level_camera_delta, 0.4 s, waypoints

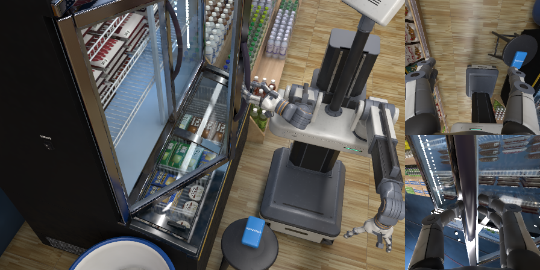R 177 997 1096, -76 -5 64, -65 0 -76, 23, tips 0 -22 147, 12 18 147, -12 16 146. L 619 1322 607, 0 100 0, -95 0 30, 126, tips 0 75 145, 12 -74 147, -12 -74 147. Camera 2251, 0 76 65, 100 0 0

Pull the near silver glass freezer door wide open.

R534500416500489500488t500507498i500500500m500501500 L500500500
